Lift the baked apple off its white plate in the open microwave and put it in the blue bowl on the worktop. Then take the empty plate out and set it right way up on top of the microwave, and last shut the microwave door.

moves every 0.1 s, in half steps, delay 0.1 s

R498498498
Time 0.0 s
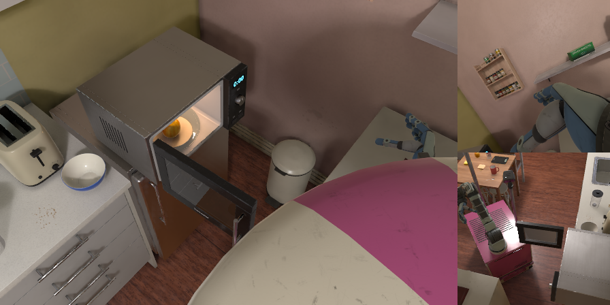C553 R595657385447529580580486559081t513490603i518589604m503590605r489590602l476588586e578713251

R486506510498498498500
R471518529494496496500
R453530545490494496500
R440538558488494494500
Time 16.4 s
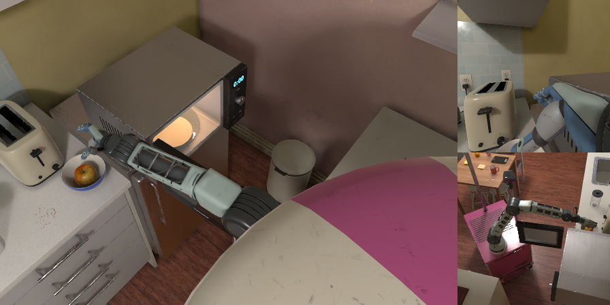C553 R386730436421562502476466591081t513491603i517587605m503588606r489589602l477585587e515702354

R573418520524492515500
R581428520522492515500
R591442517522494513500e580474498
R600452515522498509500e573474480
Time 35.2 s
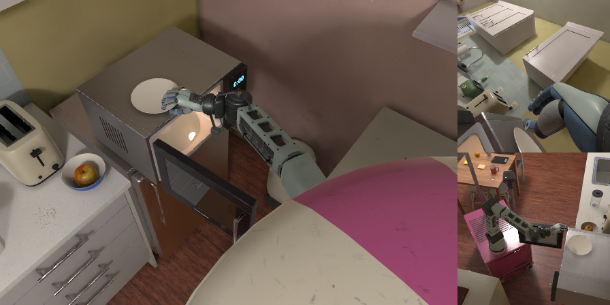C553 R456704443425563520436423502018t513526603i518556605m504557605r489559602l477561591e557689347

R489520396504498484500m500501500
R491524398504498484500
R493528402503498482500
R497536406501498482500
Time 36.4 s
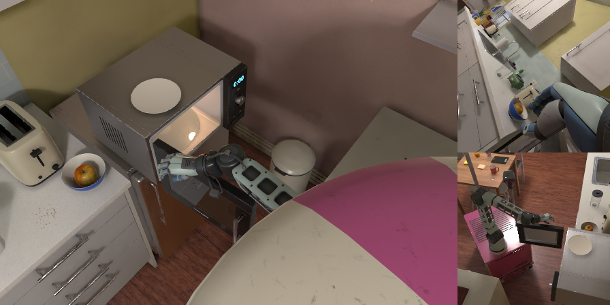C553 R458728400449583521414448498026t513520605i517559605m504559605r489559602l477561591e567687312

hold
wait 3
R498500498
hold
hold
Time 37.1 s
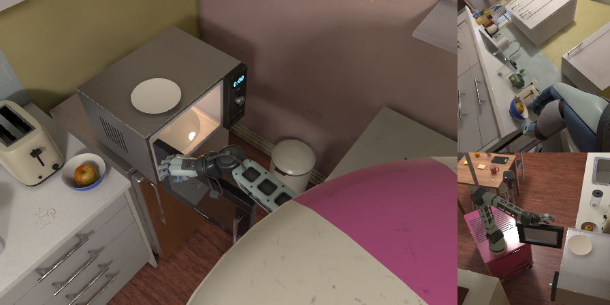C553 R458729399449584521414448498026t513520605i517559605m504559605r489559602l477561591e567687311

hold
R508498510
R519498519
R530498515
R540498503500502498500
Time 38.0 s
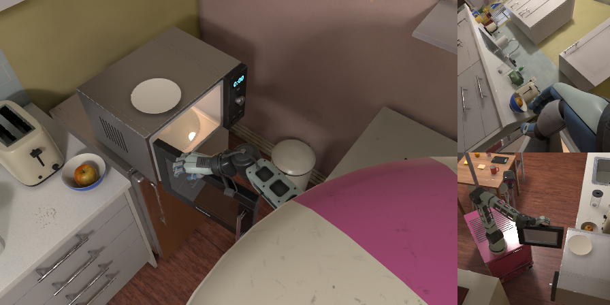C553 R470729402450584522414449501026t513520605i517559605m504559605r489559602l477561591e569688306

R514502570500516512500
R524502571500516516500
R540502573499516520500
R550500567497512520500r499500500
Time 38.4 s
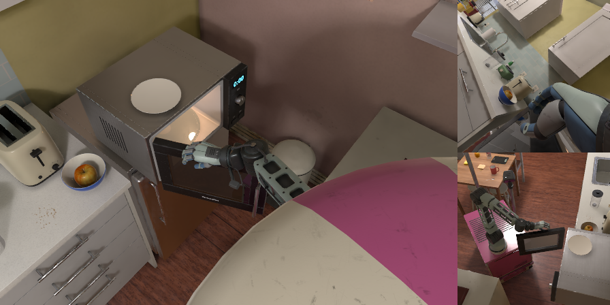C553 R475728415446579528419442510026t513520605i517559605m504559605r490559602l477561591e568687311

R552498567499510518500
R546498571498510516500
R536500573496510516500
R528500575496510514500
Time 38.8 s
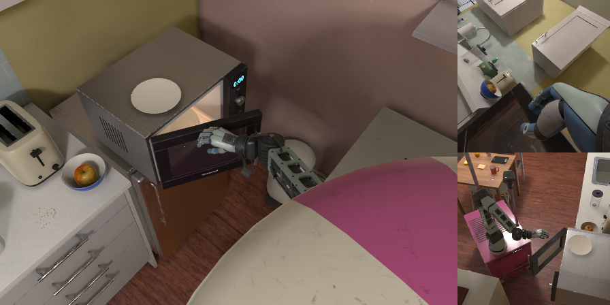C553 R485728430438572532429432517026t513520605i517559605m504559605r489559602l477561591e566686318

R518500572496510512500
R512500568496508512500
R508500566498508512500
R504498562498508512500
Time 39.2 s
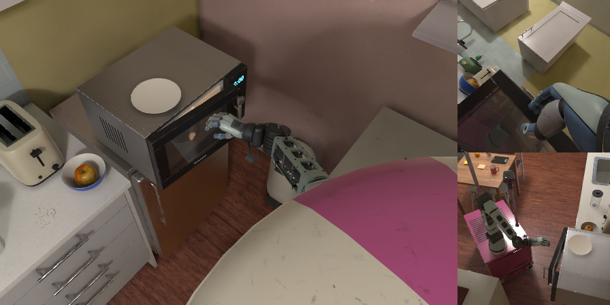C553 R489729446434567534438426524026t513520605i517559605m504559605r489559602l477561591e563687331

R500498556498506510500
R498498554498506508500
R495498550498506508500
R495498546498506508500
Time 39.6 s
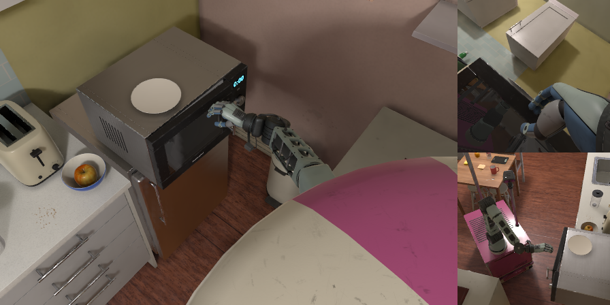C553 R490729460430562536445422528026t513520605i517559605m504559605r489559602l477561591e561688342

R495498542498504506500
R495498538498504506500
R495498532
R495500528500502504500r500501500
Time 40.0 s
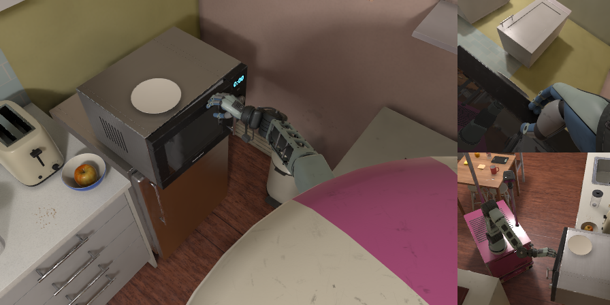C553 R489728470429559537450419531026t513520605i517559605m504558605r489558602l477561591e559689350

R491500526498502502500r500504501
R487502522498502502500m499506503r500507502
R483502521m499509503r499509503
R481504519i500505501m498511504r499511503
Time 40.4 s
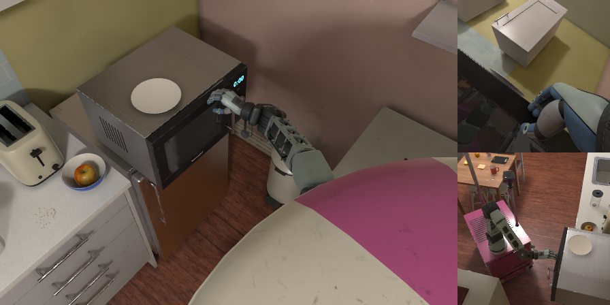C553 R489728474428557539453418532021t513520605i517555604m504552603r490552600l478560591e559690354

Ri500506502m498512504r498512503
R486504510i500508502m498514505r498514504
Ri500509502m497516505r498515504
Ri500510502m497518505r498517504
R488504508t500498500i500513502m497522505r498521504l500502500
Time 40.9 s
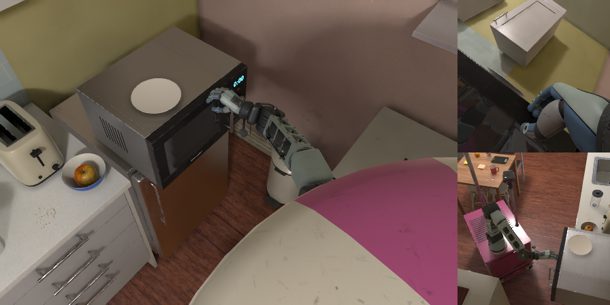C553 R488728475427557539453418532020t513520605i518554604m504551603r490552600l477561591e558691355

R500494500t500489500i500524501m497532503r498532502l500510500
R514480488t500481500i500535498m497541500r497543498l499518499
R523458475t500475499i501543492m497550494r498544494l499521496
R531444467t500479498i500524494m500535492r500527494l499516494
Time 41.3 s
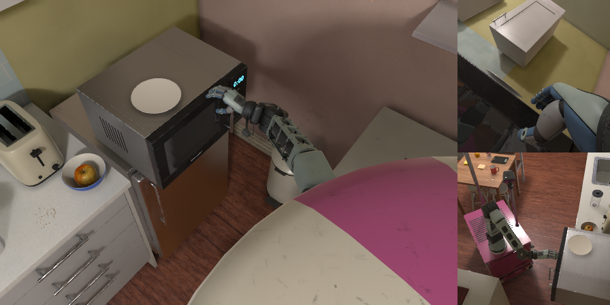C553 R490725473428557539453418533063t513507605i518581605m501583606r488585602l477575591e559690353

R537436467i500503500m502503500r501502501l500509495
R529438473i500492504m503488504r501492504
R521440479m502486505r501491504
R516446484r501495502
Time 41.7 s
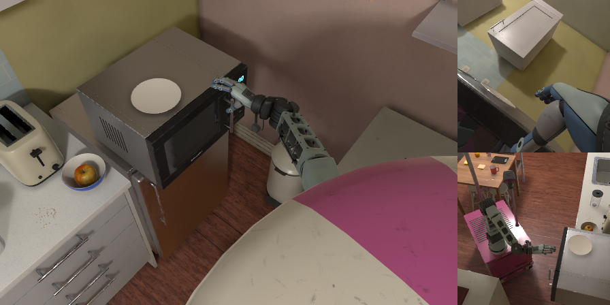C553 R497712468428558538452418533081t513490603i518592603m503594604r489594601l477585587e562688344

R510456490
R508464492
R504478494
hold
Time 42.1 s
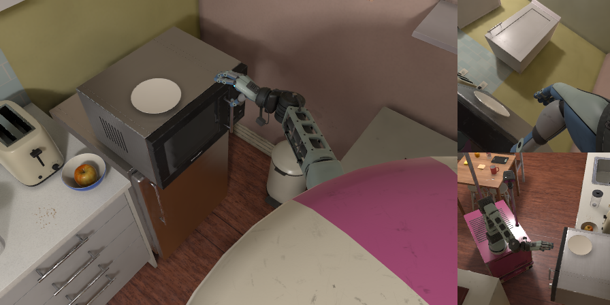C553 R499704466428558538452418533081t513490603i518590604m503590605r490591602l477585587e563687340

hold
hold
hold
R500498498
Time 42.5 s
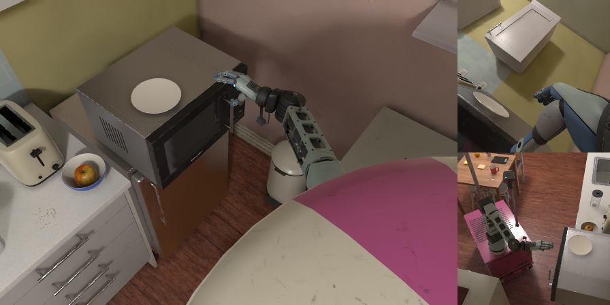C553 R499703466428558538452418533081t513490603i518590604m503590605r490590602l477585587e563687339

hold
hold
hold
hold
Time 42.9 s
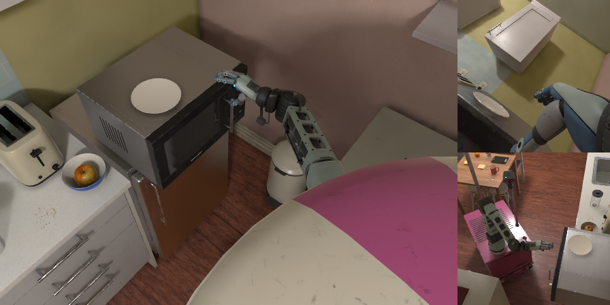C553 R499703466428558538452418533081t513490603i518590604m503590605r490590602l477585587e563687340

done
